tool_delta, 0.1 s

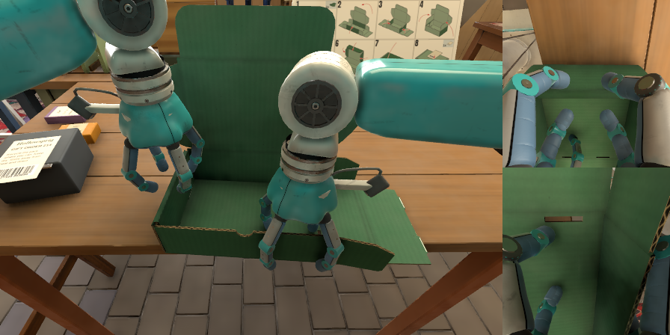R 61 315 191, -2 99 -14, -73 -11 -67, 80, tips 0 -46 123, 46 0 123, 0 47 123, -46 0 123. L -117 250 262, 0 100 0, -66 0 75, 43, tips 0 28 123, 30 0 123, 0 -28 123, -29 0 123. Base. Head 0 42. Camera 335, 0 67 74, 100 0 0

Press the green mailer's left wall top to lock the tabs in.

R502500509498503500503t500497501i500500500m500500500r486500500 L500501491500501500491t500495500i496500500m500505500r504500500 B500500500
